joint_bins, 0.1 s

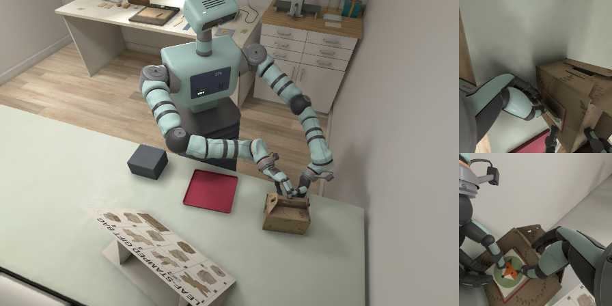R joints 87 23 -83 78 22 -84 121, 675 37 104, 70 -2 -72, 72 6 69, 39, tips 13 14 104, 17 65 105, 3 67 105. L joints 69 35 -50 50 133 -64 116, 672 68 45, 15 -99 3, -17 0 99, 11, tips 13 -28 104, 18 -52 105, 3 -52 105. Torso joints 212. Base. Camera 993 -359 872, -58 30 -76, 44 90 2

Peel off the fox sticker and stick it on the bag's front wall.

128 128 127 128 126 127 129 77 128 128 128 128 128 128 128 128 128 128 128 128 128 128 128 128 35 128 128 128 128 128 128 128 128 128 128 128 128 128
